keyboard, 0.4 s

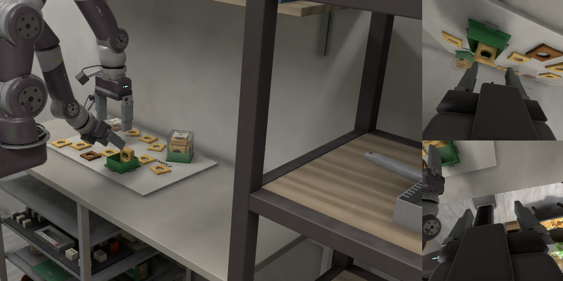R -236 547 1428, 0 100 0, 74 0 -67, 94. L -278 709 1659, 52 68 52, -79 14 60, 63. Base. Camera 796, 2 38 92, 100 -5 0

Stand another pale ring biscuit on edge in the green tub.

L> a75 f8 w52 k30 q21 j3
